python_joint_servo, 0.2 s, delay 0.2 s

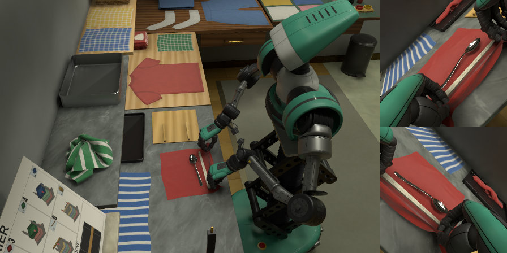R joints 21 43 -58 130 4 -78 57, 368 -69 40, 1 -1 -100, 98 21 1, 0, tips 16 43 122, 20 56 124, 4 55 124, -13 53 122, -27 55 109. L joints 26 59 -65 135 7 -68 68, 350 123 30, 0 -1 -100, -98 18 -1, 0, tips 16 -44 122, 20 -58 125, 4 -56 124, -12 -55 122, -28 -56 110. Torso joints 288. Base. Camera 538 1084 1210, -6 -75 -66, -100 8 0
right.servo_j([0.371, 0.743, -1.020, 2.275, 0.069, -1.356, 0.992])
right.gripper.move(0.000)
right.move_thumb(0.016, 0.043, 0.122)
right.move_index(0.020, 0.056, 0.124)
right.move_middle(0.004, 0.055, 0.124)
right.move_ring(-0.013, 0.053, 0.122)
right.move_little(-0.027, 0.055, 0.109)
left.servo_j([0.447, 1.035, -1.140, 2.358, 0.120, -1.186, 1.184])
left.gripper.move(0.000)
left.move_thumb(0.016, -0.044, 0.122)
left.move_index(0.020, -0.058, 0.125)
left.move_middle(0.004, -0.056, 0.124)
left.move_ring(-0.012, -0.055, 0.122)
left.move_little(-0.028, -0.056, 0.110)
torso.move(0.288)
base.move(0.000, 0.000, 0.000)

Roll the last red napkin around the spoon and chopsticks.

right.move_thumb(0.017, 0.049, 0.120)
right.move_index(0.021, 0.051, 0.123)
right.move_middle(0.005, 0.055, 0.123)
left.servo_j([0.453, 1.039, -1.135, 2.370, 0.130, -1.202, 1.177])
left.move_thumb(0.017, -0.050, 0.120)
left.move_index(0.020, -0.051, 0.123)
left.move_middle(0.004, -0.054, 0.124)
left.move_ring(-0.012, -0.054, 0.122)
